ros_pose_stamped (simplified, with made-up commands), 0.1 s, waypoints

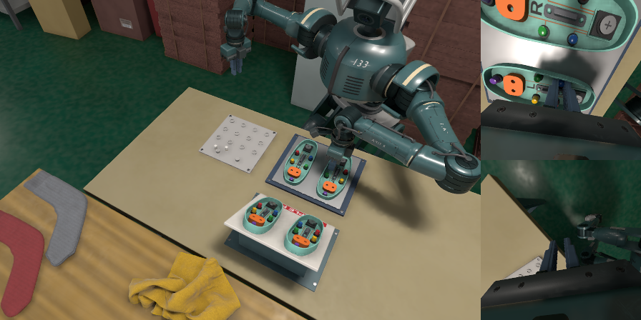R 319 -338 117, -1 0 -100, -100 -2 1, 15. L 300 186 32, 0 0 -100, -91 -41 0, 10. Base. Camera 948 561 897, -37 -52 -77, -81 59 -1
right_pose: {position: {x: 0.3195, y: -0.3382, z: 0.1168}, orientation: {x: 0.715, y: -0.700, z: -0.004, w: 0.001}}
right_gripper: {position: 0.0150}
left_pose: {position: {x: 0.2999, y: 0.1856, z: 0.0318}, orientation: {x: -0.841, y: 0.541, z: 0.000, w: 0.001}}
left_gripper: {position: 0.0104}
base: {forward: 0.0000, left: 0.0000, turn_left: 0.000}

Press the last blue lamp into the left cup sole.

right_pose: {position: {x: 0.3200, y: -0.3379, z: 0.1175}, orientation: {x: 0.715, y: -0.699, z: -0.004, w: 0.004}}
left_pose: {position: {x: 0.2999, y: 0.1856, z: 0.0318}, orientation: {x: -0.841, y: 0.540, z: 0.000, w: -0.003}}
left_gripper: {position: 0.0144}
